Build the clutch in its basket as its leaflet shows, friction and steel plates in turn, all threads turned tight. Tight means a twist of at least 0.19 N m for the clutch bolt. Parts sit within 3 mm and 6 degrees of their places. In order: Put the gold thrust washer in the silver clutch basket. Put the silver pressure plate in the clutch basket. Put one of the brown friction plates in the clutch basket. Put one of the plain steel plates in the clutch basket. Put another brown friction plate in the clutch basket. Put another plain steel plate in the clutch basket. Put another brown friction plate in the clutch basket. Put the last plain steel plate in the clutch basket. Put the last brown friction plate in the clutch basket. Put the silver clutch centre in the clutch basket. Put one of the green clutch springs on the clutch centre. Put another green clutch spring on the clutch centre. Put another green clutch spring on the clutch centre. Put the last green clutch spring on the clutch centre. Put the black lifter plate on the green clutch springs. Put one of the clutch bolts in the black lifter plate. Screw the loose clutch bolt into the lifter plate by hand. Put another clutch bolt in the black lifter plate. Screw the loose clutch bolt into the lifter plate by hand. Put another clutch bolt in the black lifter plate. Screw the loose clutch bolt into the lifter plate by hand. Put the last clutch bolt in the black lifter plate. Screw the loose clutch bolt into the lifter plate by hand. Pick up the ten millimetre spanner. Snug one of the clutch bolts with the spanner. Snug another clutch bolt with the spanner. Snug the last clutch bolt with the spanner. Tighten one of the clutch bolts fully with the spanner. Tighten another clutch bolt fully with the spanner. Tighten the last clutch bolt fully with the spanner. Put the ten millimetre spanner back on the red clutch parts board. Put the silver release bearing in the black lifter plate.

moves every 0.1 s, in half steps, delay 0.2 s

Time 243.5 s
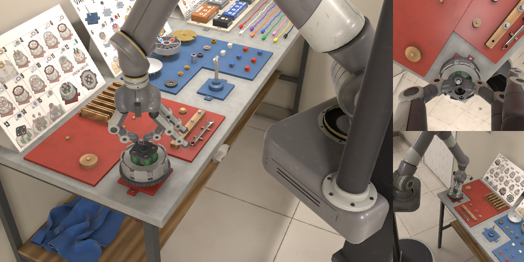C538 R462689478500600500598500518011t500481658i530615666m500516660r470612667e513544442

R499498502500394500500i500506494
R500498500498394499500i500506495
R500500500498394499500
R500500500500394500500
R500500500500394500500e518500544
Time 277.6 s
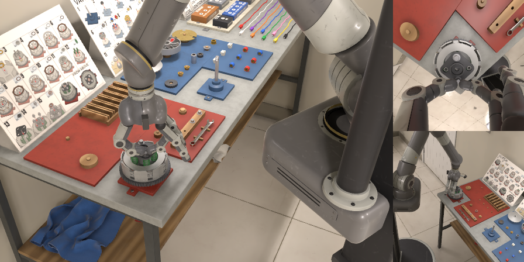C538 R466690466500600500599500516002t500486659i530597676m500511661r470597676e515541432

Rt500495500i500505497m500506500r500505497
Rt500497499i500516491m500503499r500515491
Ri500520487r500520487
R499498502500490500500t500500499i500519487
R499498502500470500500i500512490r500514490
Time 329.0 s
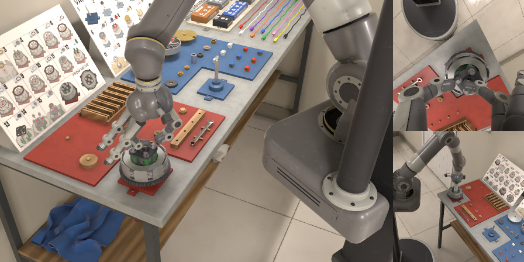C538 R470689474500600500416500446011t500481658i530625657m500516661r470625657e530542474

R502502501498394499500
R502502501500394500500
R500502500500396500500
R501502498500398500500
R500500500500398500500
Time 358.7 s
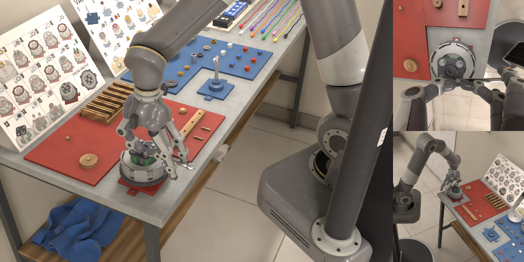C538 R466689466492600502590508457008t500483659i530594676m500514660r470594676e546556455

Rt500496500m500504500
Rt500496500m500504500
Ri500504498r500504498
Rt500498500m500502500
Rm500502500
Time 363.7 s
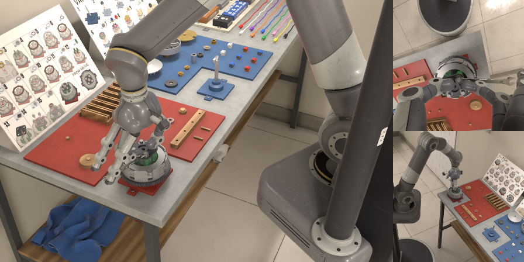C538 R465689467506600506426508433014t500480658i530625657m500518660r470624657e538558451

hold
Rt500505499m500495500
R502502501t500501499m500497499
Rt500509494i500495504m500485491r500496503
Rt500516489i500493506m500474482r500493506
Rt500520485i500493506m500468476r500493506
Ri500492506r500492506
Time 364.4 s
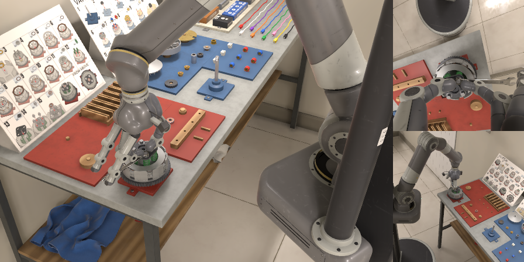C538 R465690466505600506426508433008t500483659i530624657m500515660r470623658e538558452

Rt500521486i500492506m500467476r500492506
Ri500492506r500492506
R502500501497500505500i500492505r500492505
R502500501492500511500t500521485i500492505r500492505
R502498501493500510500i500492505r500494504
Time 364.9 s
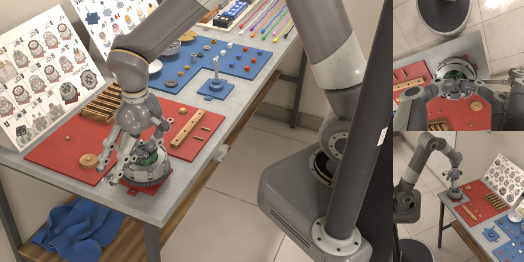C538 R465690466505600506426508433008t500483659i530612667m500515660r470612667e538558452

R502496501i500492505m500467475r500493504
R500494500i500492504r500495503
R500492500i500495502r500498501
R500490500i500497501r500498501
R500488500i500497501
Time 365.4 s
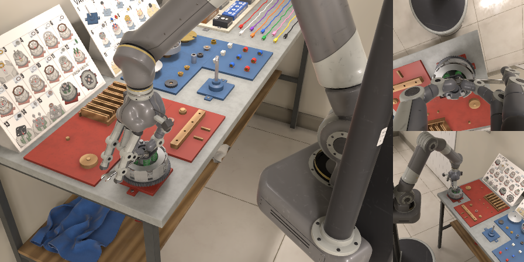C538 R466689466500600502426501433008t500483659i530600674m500515661r470601674e541557452

R500490500
hold
hold
R500496500500478500500
R500492497500450500500
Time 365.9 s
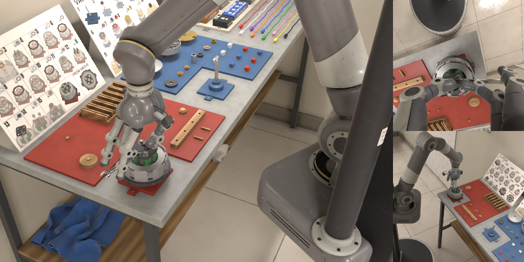C538 R466687467500600502426501433008t500483659i530595676m500515661r470600675e542556452

R501494496499426502500
R501498496499408502500
R499500494500400500500
R497500493500398500500
R499500494500398500500
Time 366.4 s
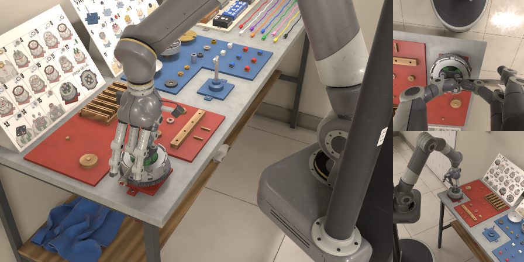C538 R465686466498600501471500404008t500483659i530595676m500515661r470600675e544556454

R499498494500398500500
R499498494499398502500
R499500494499400502500
R500502497500416500500
R500504497500442500500
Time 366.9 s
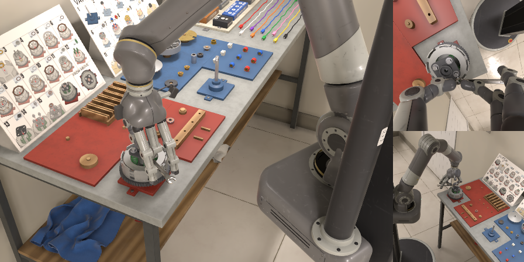C538 R465685464498600499565501424008t500483659i530595676m500515661r470600675e545557460

R500506497500460500500e501510526
R501504498500476500500e505510528
R500500500
hold
hold
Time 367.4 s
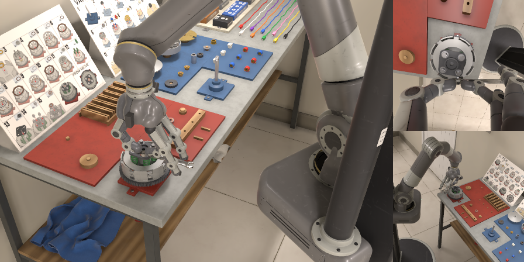C538 R465687463499600499595501468008t500483659i530595676m500515661r470600675e546559466

hold
R502502504
R503502510e502504511
R504502512500500497500e503506517
R505502511e502506514
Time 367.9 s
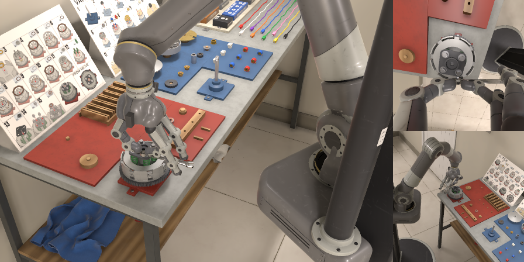C538 R465687463499600499595501468008t500483659i530595676m500515661r470600675e546559466

R503502510e502504511
R504502508e502502511
R504504505e502504511
R502506501e501506513
Re501506513
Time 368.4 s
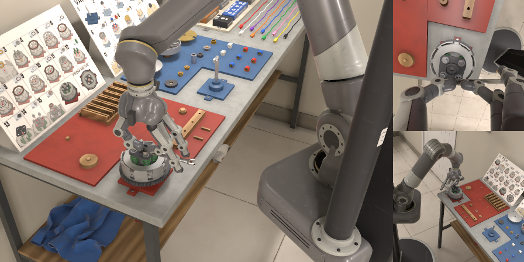C538 R466687466500600498595500468008t500483659i530595676m500515661r470600675e546561470

R501502498
R500504500
hold
R500504500
R500504500
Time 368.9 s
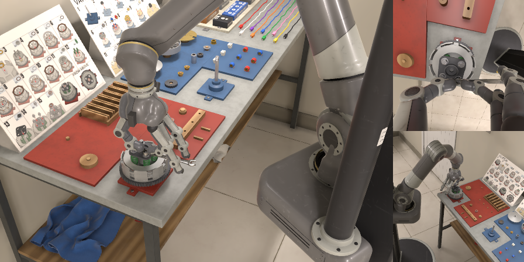C538 R466689466500600498595500468008t500483659i530595676m500515661r470600675e546562473

R500504500
hold
hold
R502500501t500520486m500468476r500499500
Rt500510494m500483490
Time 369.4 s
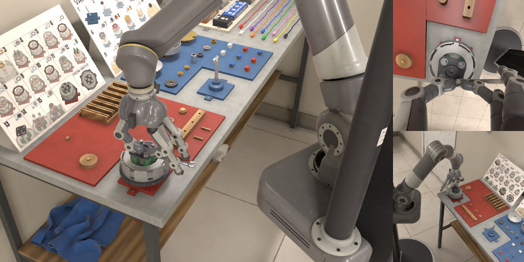C538 R466690466500600498595500468008t500483659i530595676m500515661r470599675e546562473

Rt500499500m500499500r500501500
Rt500498500m500502500r500501500
R500500500t500497500m500503500
Rt500496500m500504500
Rt500497500i500512494r500510494
Rt500499499i500520489m500501499r500514491
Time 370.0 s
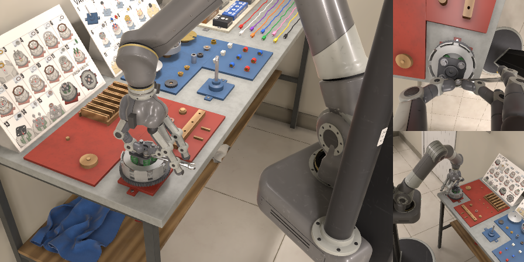C538 R466690466500600498595500468011t500481659i530595676m500516661r470600675e546562473

Ri500520488r500514491
R500496500502496504500t500501499i500516489r500513491
R502490501506492512500i500511491r500512490
R502486501509494521500i500508494r500509492
R502486501510498527500i500505496r500506495
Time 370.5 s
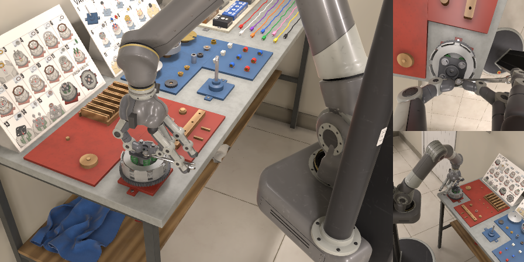C538 R466689466497600500595502470015t500480658i530618663m500518660r470617664e546562473

R498490503511500530500
R495494504510500531500
R496496499509500529500
R498498496507500522500
R494500484502504514500
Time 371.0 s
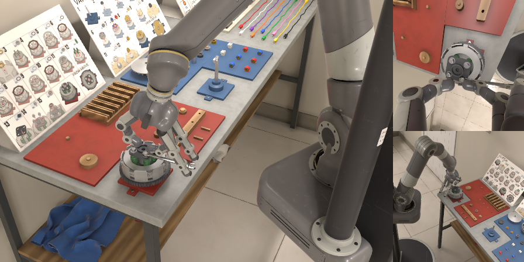C538 R465686467471595509592530473014t500480658i530625657m500518660r470625657e557554461

R488500472500514507500
R487500474499526502500
R489500487500540500500i500502498
R491500499500550500500i500502498
R488498496499560502500
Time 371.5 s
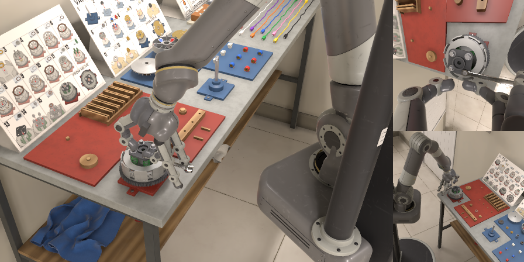C538 R462686463465592515584538461014t500480658i530624658m500518660r470624657e556552452

R484498498499576502500
R483498503500586500500i500501499
R483498507500588500500
R484496508500590503500
R485496511500592503500
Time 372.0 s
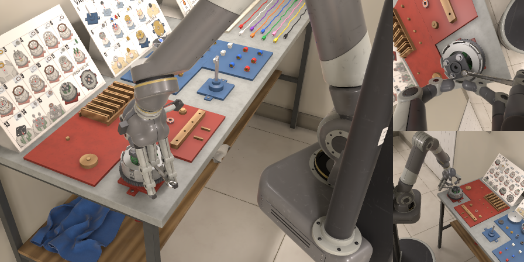C538 R461687465480593532547538420014t500480658i530624658m500518660r470624657e547554449

R485498514499592502500
R487498518499594502500i500504496
R489498519500594503500i500504495
R491498520500596503500i500504495
R494496523502596501500
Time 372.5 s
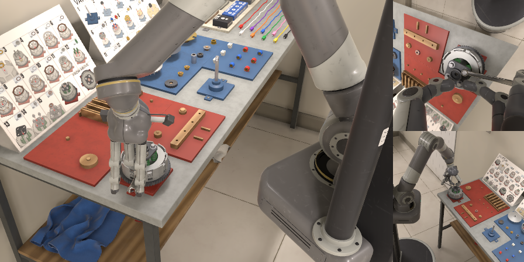C538 R461686469507592537479538410014t500480658i530624658m500518660r470624657e534560451

R497498525502596501500i500504495
R499498526500586503500i500504495e473526528
R497500525500568503500e481520526
R498500520503544502500i500505494e490512515
R499500512502516501500i500506492
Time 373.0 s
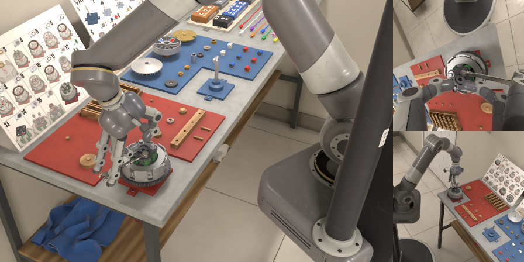C538 R464686471530593524427538443014t500480658i530622659m500518660r470624657e525566454

R501500506502500501500i500507491
R502500501501490498500i500508490
R506498492500486500500i500508490
R513500482497484505500i500507491
R514500480490486510500i500503496
